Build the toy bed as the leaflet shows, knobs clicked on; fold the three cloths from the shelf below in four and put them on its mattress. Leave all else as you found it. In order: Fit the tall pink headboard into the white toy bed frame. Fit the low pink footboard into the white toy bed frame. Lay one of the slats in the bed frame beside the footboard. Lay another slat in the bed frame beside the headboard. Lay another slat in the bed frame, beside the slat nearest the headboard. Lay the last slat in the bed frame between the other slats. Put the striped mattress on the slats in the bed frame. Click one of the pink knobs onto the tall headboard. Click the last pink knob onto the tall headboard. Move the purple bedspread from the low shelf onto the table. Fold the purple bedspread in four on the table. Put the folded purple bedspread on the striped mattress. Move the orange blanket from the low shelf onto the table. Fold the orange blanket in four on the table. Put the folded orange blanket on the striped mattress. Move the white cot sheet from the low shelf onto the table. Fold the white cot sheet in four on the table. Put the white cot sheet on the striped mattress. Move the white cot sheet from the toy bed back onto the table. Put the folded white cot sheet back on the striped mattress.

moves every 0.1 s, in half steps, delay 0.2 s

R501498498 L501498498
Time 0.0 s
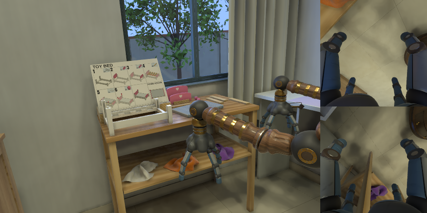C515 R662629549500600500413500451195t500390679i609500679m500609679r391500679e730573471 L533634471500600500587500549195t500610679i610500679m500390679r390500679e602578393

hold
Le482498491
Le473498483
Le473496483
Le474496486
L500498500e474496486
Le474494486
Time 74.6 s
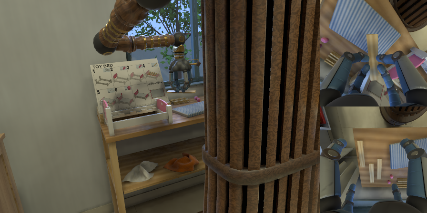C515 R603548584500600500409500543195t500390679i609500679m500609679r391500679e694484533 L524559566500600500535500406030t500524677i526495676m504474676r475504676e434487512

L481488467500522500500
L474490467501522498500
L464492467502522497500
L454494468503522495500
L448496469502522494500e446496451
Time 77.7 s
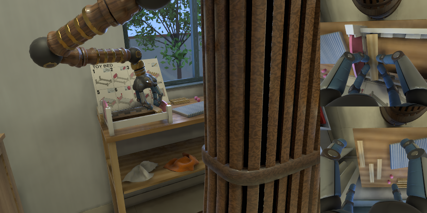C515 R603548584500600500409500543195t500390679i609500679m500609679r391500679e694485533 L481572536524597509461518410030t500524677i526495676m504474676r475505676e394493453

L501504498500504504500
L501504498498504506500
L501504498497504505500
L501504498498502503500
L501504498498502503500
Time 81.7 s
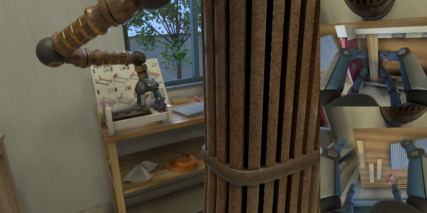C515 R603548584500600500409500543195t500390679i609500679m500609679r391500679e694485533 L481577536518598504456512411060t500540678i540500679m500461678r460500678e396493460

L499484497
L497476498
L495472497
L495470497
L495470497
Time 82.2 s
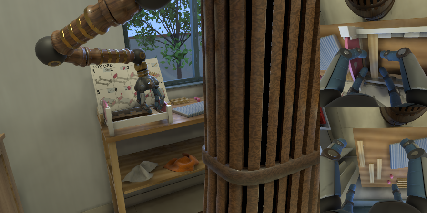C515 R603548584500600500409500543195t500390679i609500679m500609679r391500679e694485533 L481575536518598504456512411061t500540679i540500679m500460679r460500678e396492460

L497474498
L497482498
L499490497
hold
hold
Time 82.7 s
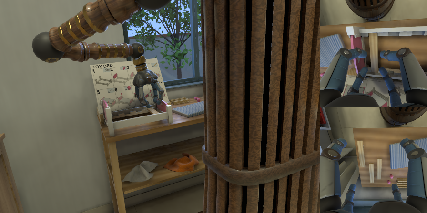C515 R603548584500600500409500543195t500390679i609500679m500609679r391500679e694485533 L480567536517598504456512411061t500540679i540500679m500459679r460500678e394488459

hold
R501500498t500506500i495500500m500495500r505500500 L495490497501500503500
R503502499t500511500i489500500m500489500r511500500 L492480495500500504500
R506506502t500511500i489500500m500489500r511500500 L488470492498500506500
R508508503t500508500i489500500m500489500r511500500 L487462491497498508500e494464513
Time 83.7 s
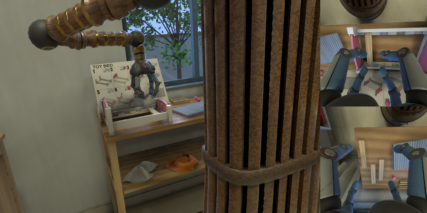C515 R606551586500600500409500542162t500407679i589500679m500589679r411500679e695486531 L475555533508600503456506410061t500540678i540500679m500459679r460500678e392477462

R510514504500498500500t500508500i489500500m500489500r511500500 L461468480497498508500
R511512505t500509500i489500500m500489500r511500500 L453478477
R510512506t500509500i488500500m500488500r512500500 L449484472499500502500
R510514506t500509500i488500500m500488500r512500500 L446490470e484484447
R511514505t500509500i488500500m500488500r512500500 L443496471e484484443
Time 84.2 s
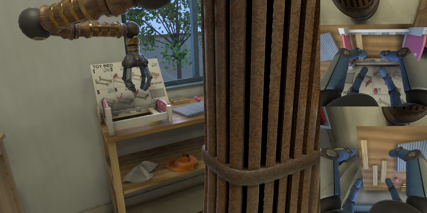C515 R609556588500600499409500542129t500421679i570500679m500570679r430500679e695487529 L463544528500600500458500409061t500540678i540500679m500459679r460500678e389468456

R511512505t500511500i488500500m500488500r512500500 L440498471e487490439
R511512505t500512500i487500500m500487500r513500500 L440498471e488490438
R513514506t500512500i487500500m500487500r513500500 L441498469
R513514506t500513500i487500500m500487500r513500500 L441500469
R511514505t500513500i494500500m500494500r506500500 L441500469
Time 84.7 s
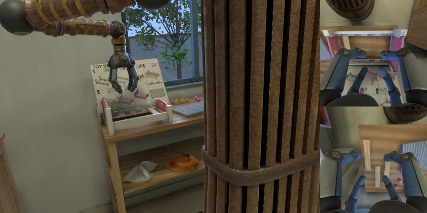C515 R612560590500600499409500542093t500439679i551500679m500551679r449500679e696489528 L447543520500600500458500409061t500540678i540500679m500459679r460500678e385465439

R511514505t500513499i495500499m500495499r505500499 L441498469
R513514506t500503499i495500499m500495499r505500499 L441498469
R513514506t500508497i484500495m500484495r516500495 L441498469e500486448
R511514505500498500500t500504500i499500500m500499500r501500500 L441498469
R510514504t500503501 L443498471
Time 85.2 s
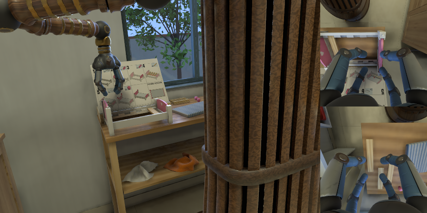C515 R616564592500600499409500542065t500455678i539500678m500539678r461500678e696490526 L431543512500600500458500409061t500540678i540500679m500459679r460500678e383463421

R510516504t500501501 L441498469
R508516503 L441498469
R505516503t500501500 L441498469e506490457
R505516503 L441498469e507490459
R506518502 L443498471e507488464
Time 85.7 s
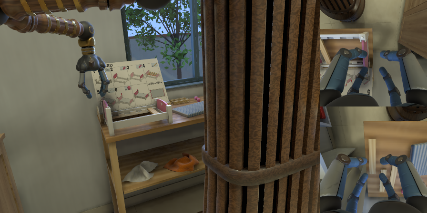C515 R618569594500600499409500541060t500460678i539500679m500539679r461500679e696492525 L414543504500600500457500409061t500540678i540500679m500459679r460500678e385461406

R503518499 L443498471
R501518498 L443498471
R501518498 L441498469
R501520498 L441498469
R501518498e496504502 L443498471
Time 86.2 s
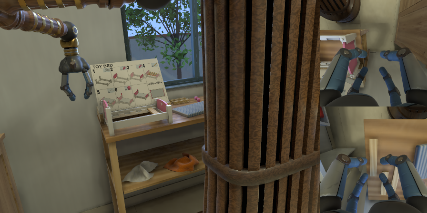C515 R619575594500600499409500541059t500460679i539500679m500539679r461500679e696495524 L398543496500600500458500409061t500540678i540500679m500459679r460500678e387459394

R501516498e498500503 L452498474
R501514498 L462498478
R501510498 L470498483
R503506499 L479498489
L490498494e499490502
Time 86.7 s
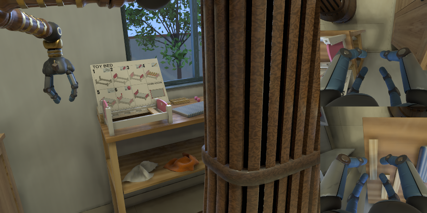C515 R619579594500600499409500541059t500460679i539500679m500539679r461500679e695496524 L384543490500600500458500409061t500540678i540500679m500459679r460500678e389458387

Le498494506
hold
hold
hold
hold
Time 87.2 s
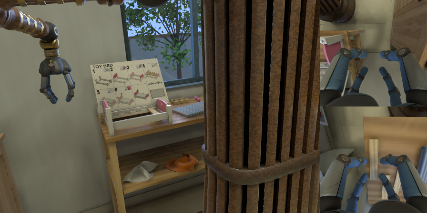C515 R619580594500600499409500541059t500460679i539500679m500539679r461500679e695496524 L382543489500600500458500409061t500540678i540500679m500459679r460500678e390458386

hold
R502500501 L504498498
hold
L503498499
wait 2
R501504498
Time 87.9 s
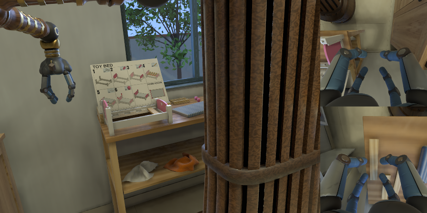C515 R619580595500600499409500541059t500460679i539500679m500539679r461500679e695496524 L383543489500600500458500409061t500540678i540500679m500459679r460500678e390458386

R502510497
R502518497 L501498498
R501522498
R501524498
R501524498
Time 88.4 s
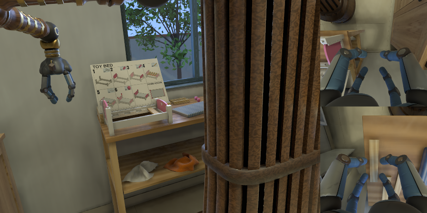C515 R619583594500600499409500541059t500460679i539500679m500539679r461500679e694497524 L383543489500600500458500409061t500540678i540500679m500459679r460500678e390458386

R503518499
R503512499
R501506498
hold
hold
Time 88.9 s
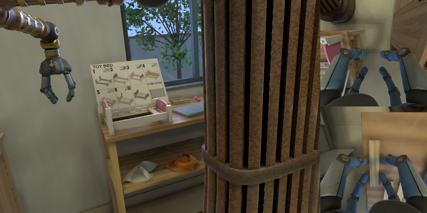C515 R620588594500600499409500541059t500460679i539500679m500539679r461500679e693500523 L383543489500600500458500409061t500540678i540500679m500459679r460500678e390458386

R501502498t500502500i498500500m500498500r502500500
Rt500504500i496500500m500496500r504500500
R501502498t500504500i495500500m500495500r505500500
Rt500504500i495500500m500495500r505500500
Rt500504500i495500500m500495500r504500500
Rt500504500i495500500m500495500r505500500
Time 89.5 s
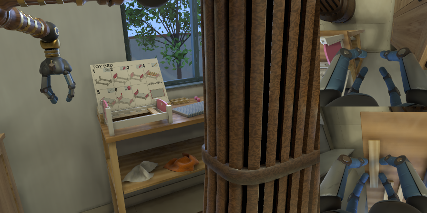C515 R619589594500600499409500541054t500463679i537500679m500537679r463500679e693500523 L383543489500600500458500409061t500540678i540500679m500459679r460500678e390458386

Rt500501500i499500500m500499500r499500500
Rt500503498i494500497m500494497r506500497
Rt500508496i487499494m500487494r513500494
Rt500511495i483499492m499483492r518501492
Rr515502493
Rt500510496i488496494m496488495r512504495
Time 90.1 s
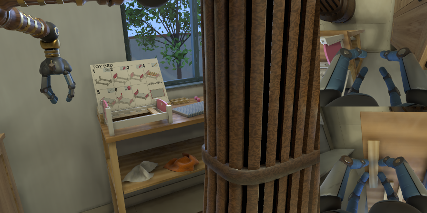C515 R619589594500600499409500541043t500468678i530501678m501530678r469499678e693500523 L383543489500600500458500409061t500540678i540500679m500459679r460500678e390458386

Rt500506497i493494497m495493497r507505497
R501500498t500505498i493493497m494493497r507506497
R501496498i491497496m497491496r509503496
R501490498
R501484498t500505498i489497495m497489495r511503495
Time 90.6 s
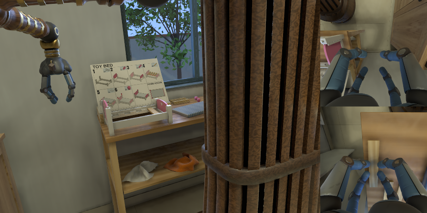C515 R619589594500600499409500541034t500472676i526503676m503526676r473497676e693500523 L382543489500600500458500409061t500540678i540500679m500459679r460500678e390458386

R501482498m497490495
R501482498
R502484501
R502488501
hold
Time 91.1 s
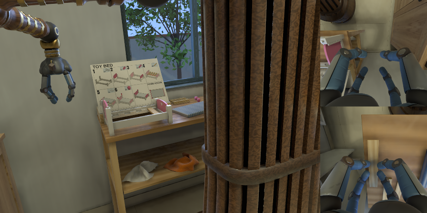C515 R619585594500600499409500541033t500472676i524504676m504525676r474495676e694499523 L383543489500600500458500409061t500540678i540500679m500459679r460500678e390458386

hold
hold
R501488498
R501476498
R501464498
R499454497e506476509
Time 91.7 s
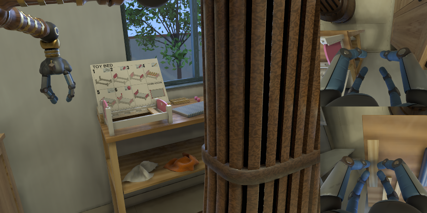C515 R619583594500600499409500541033t500472676i524504676m504525676r474495676e694498523 L383543489500600500458500409061t500540678i540500679m500459679r460500678e390458386

R492448495e506470513
R480450490
R461462482500500500500
R449474477
R440484471
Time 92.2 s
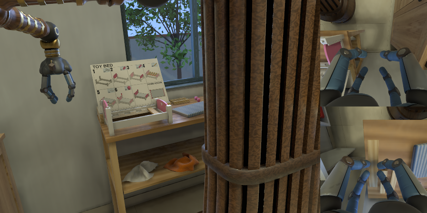C515 R617571593500600500409500541033t500472676i524504676m504525676r474495676e696492525 L383543489500600500458500409061t500540678i540500679m500459679r460500678e390458386

R436488471
R434488470
R432488469e467508536
R434490470e466506538
R434490470
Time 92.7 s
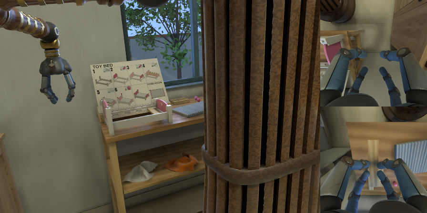C515 R600566586500600500409500541033t500472676i524504676m504525676r474495676e690494532 L382543489500600500458500409061t500540678i540500679m500459679r460500678e390458386

R436488471
R434488470
R434490470
R435490468
R434488470e449508539
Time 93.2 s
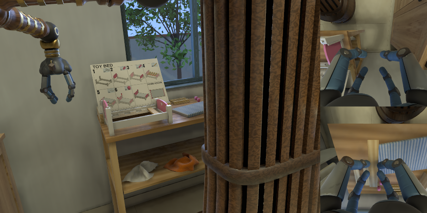C515 R582563578500600500409500541033t500472676i524504676m504525676r474495676e679497542 L382543489500600500458500409061t500540678i540500679m500459679r460500678e390458386

R434488470499502502500e447506538
R436488471
R436488471
R434490470
R435490468e437502536
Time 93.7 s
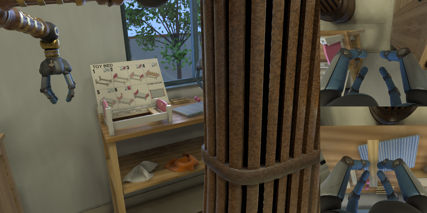C515 R563560570500600499409500542033t500472676i524504676m504525676r474495676e665499552 L382543489500600500458500409061t500540678i540500679m500459679r460500678e390458386

R436488471e438472546
R436488471502500501500e435464546
R436488471e432484535
R437488469e429500526
R437488469e428504520
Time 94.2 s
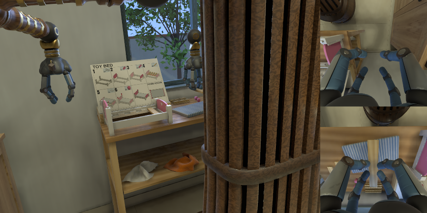C515 R544557562500600500409500542033t500472676i524504676m504525676r474495676e648496563 L382543489500600500458500409061t500540678i540500679m500459679r460500678e390458386

R436490471e424504518
R436490471e425502516
R436490471e425502514
R434490470e424502511
R434492470498500503500e426502508
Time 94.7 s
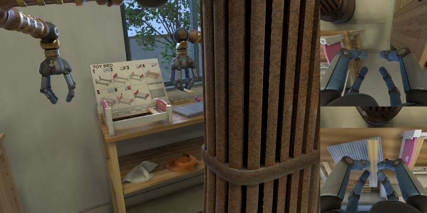C515 R527555555500600500409500542033t500472676i524504676m504525676r474495676e628496570 L382543489500600500458500409061t500540678i540500679m500459679r460500678e390458386

R436494471498500506500
R437496472497500508500
R436498471497500508500
R435500472499500509500
R435500472499500509500e444504495
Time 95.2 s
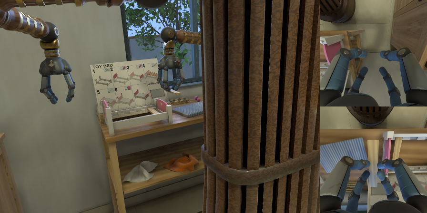C515 R506553546498600498409499542033t500472676i524504676m504525676r474495676e609497571 L382543489500600500458500409061t500540678i540500679m500459679r460500678e390458386

R436502471497498508500e445502493
R436500471497498508500e444504491
R436500471499500509500e445506489
R435500472498500511500e445504489
R435500472496500510500
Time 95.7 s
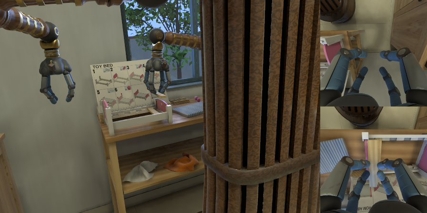C515 R487553539492600496409494542033t500472676i524504676m504525676r474495676e593499569 L382543489500600500458500409061t500540678i540500679m500459679r460500678e390457386

R435500472497500508500
R436500473499498509500
R436500471498498511500
R436502471498500511500
R437506472499500509500
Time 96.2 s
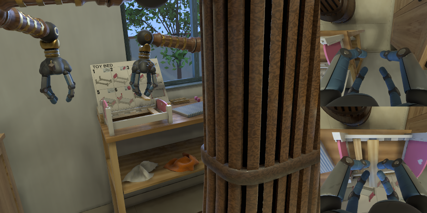C515 R468554531485599494410489542033t500472676i524504676m504525676r474495676e578500566 L382543489500600500458500409061t500540678i540500679m500459679r460500678e390457386

R438512475497500508500
R441520477
R444528476
R446536477
R449540479
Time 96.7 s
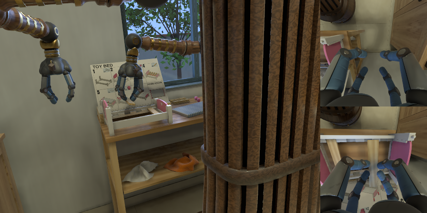C515 R450557524480598491410485542033t500472676i524504676m504525676r474495676e564502559 L382543489500600500458500409061t500540678i540500679m500459679r460500678e390457386

R465540485
R478538490
R490532496
R497524498
R501512498
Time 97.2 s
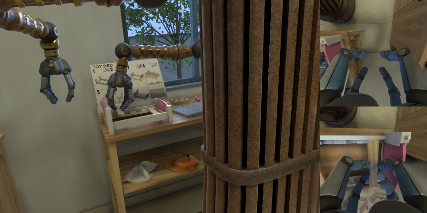C515 R437568520480598491410485542033t500472676i524504676m504525676r474495676e553505552 L382543489500600500458500409061t500540678i540500679m500459679r460500678e390457386

hold
R503498499502500501500
hold
hold
R501500498
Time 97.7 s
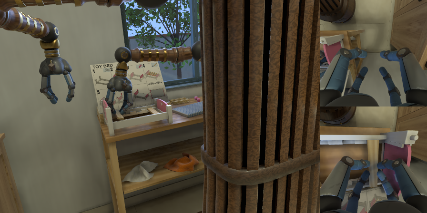C515 R437571519479597492411484542033t500472676i524504676m504525676r474495676e553506551 L382543489500600500458500409061t500540678i540500679m500459679r460500678e390457386

R500502500498500499500
R500502500496500500500
R498504499496500500500
R500508500
R501510498e492496497
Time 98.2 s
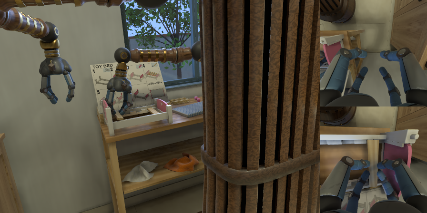C515 R436572519479597490410486542033t500472676i524504676m504525676r474495676e553507550 L382543489500600500458500409061t500540678i540500679m500459679r460500678e390457386

R503510499
R503506499
R503502499
hold
hold
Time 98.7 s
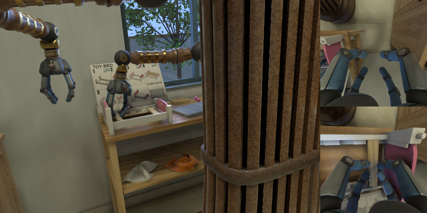C515 R436575519480597489410486542033t500472676i524504676m504525676r474495676e552507550 L382543489500600500458500409061t500540678i540500679m500459679r460500678e390457386

R503498499498500499500
hold
hold
R503502499
R503504499
R504504498
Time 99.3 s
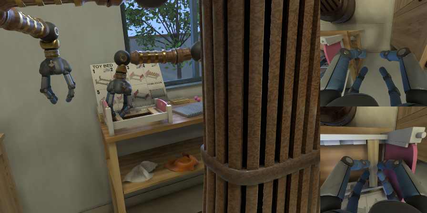C515 R436575519480597488410487542033t500472676i524504676m504525676r474495676e552507550 L382543489500600500458500409061t500540678i540500679m500459679r460500678e390457386

R501502498
R501502498
R503502499
R503504499
R503504499
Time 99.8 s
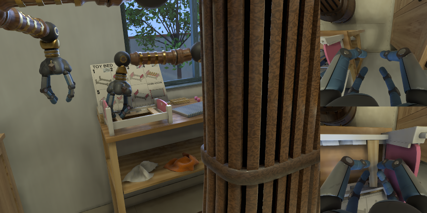C515 R436576519480597488410487542033t500472676i524504676m504525676r474495676e552507549 L382543489500600500458500409061t500540678i540500679m500459679r460500678e390457386

R503498499
hold
hold
hold
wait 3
R506498499
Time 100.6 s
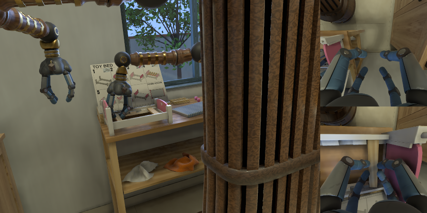C515 R436577519480597489410487542032t500472677i524504676m504524675r474495676e552508549 L382543489500600500458500409061t500540678i540500679m500459679r460500678e390457386

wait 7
Rt500504497i494496496m496493496r508504496
Rt500498500i502496500m496502500r500504500
Rt500492502i511496503m496511503r490504502
Rt500490503i515496504m496514504r487504503
Rt500492502m498512503r488504503
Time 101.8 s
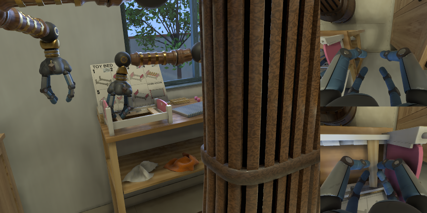C515 R436577519480597489410487542033t500472676i524504675m504524675r474495676e552508549 L382543489500600500458500409061t500540678i540500679m500459679r460500678e390457386

Rm500506501r494502501
Rr498501500
hold
hold
hold
R506480502
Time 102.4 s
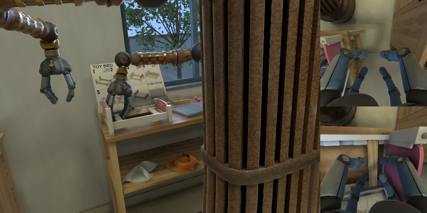C515 R436577519480597489410487542057t500461679i539500679m500538679r461500679e553508549 L382543489500600500458500409061t500540678i540500679m500459679r460500678e390457386

R508460503
R510452504
R509458501
R507474500
hold
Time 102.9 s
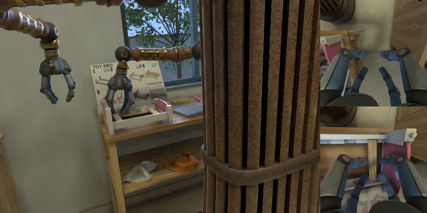C515 R437569520480597489410486542058t500461679i539500679m500539679r461500679e553506551 L382543489500600500458500409061t500540678i540500679m500459679r460500678e390457386

hold
hold
R512490503502500497500t500501500i499500500m500499500
R525480506504500493500r501500500
R534472510508500488500e496472514
R545466515510500485500e492464516
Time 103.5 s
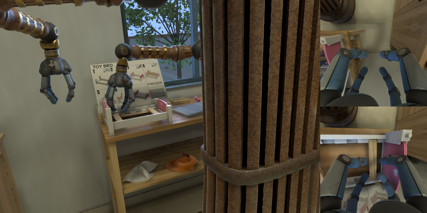C515 R439567521481598489410487542057t500462679i539500679m500539679r461500679e554505552 L382543489500600500458500409061t500540678i540500679m500459679r460500678e390457386

R557460522511502479500e495462516
R568460524512502477500t500499500e499466516
R577470528508502484500e523478524
R582480531504500490500
R586488536
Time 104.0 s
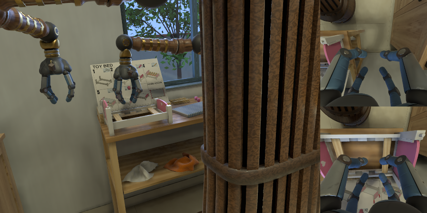C515 R452558526496600498409497542056t500462679i538500679m500538679r462500679e555497557 L382543489500600500458500409061t500540678i540500679m500459679r460500678e390457386

R586496536
R587500534e576510525
R587500534e578506523
R586500536e580506520
R586500536e581502518
